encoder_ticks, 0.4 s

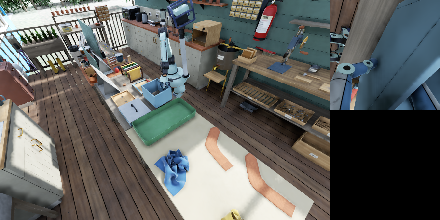R joints -48 9 116 -22 42 64, 305 303 108, 17 1 -99, 99 -2 17, 11, tips 0 -25 146, 3 6 145, -7 7 143. Torso joints 172. Base. Camera 1001 1305 984, -41 -58 -70, -79 61 -5
1501,2155,3368,1793,2527,2778,11,0,-25,146,3,6,145,-7,7,143,172,0,0,2048

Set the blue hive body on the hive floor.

1553,2024,3423,1812,2572,2695,12,0,1,134,-21,-12,122,14,-8,126,172,0,0,2048
